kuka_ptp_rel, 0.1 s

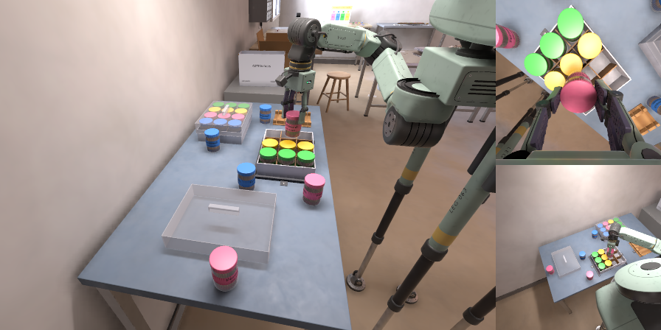R joints 89 108 -62 127 -60 99 -2, 534 -112 173, 1 0 -100, 73 -69 1, 54. Torso joints 597. Base. Camera 526 656 506, 18 -80 -58, -98 -21 -1

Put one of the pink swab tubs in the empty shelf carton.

PTP_REL {A1 2.14, A2 -0.98, A3 0.94, A4 1.19, A5 0.20, A6 0.70, A7 -0.85}
GRIP(52.2)
